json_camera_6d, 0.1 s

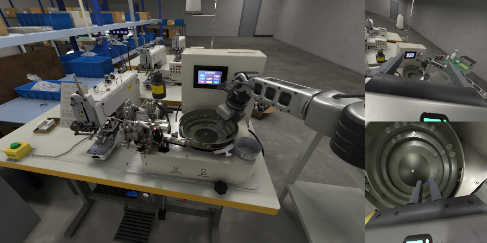R 145 24 621, -21 66 72, 76 -36 55, 19. L -160 -182 156, 70 -33 63, 71 30 -63, 110. Camera 1262, 0 -83 -56
{"right": {"position": [0.145, 0.024, 0.621], "rotation": [-0.621, -0.658, 0.425, 0.756, -0.361, 0.545], "gripper": 0.019}, "left": {"position": [-0.160, -0.182, 0.156], "rotation": [-0.022, -0.894, -0.448, 0.713, 0.300, -0.633], "gripper": 0.110}}

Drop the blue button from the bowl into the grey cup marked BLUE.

{"right": {"position": [0.146, 0.031, 0.627], "rotation": [-0.631, -0.652, 0.421, 0.750, -0.371, 0.548], "gripper": 0.019}, "left": {"position": [-0.159, -0.182, 0.156], "rotation": [-0.022, -0.893, -0.449, 0.712, 0.301, -0.634], "gripper": 0.110}}
